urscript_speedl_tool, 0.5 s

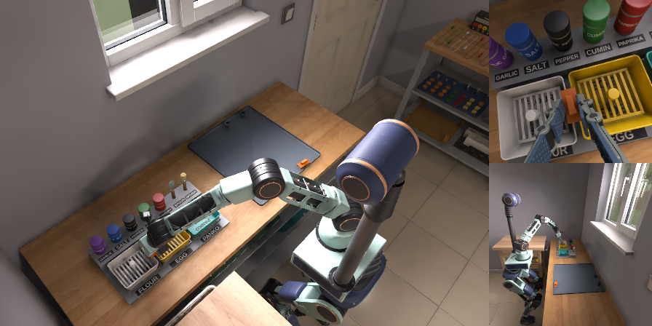R -295 1276 690, -31 90 31, 70 0 71, 24. Base. Camera 1364, 3 76 65, 100 -4 0

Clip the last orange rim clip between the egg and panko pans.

speedl(in_tool([0.018, 0.011, -0.043, 0.00, 0.00, 0.00]), a=5)
rq_move(211)
set_base([0.000, 0.000, 0.000])
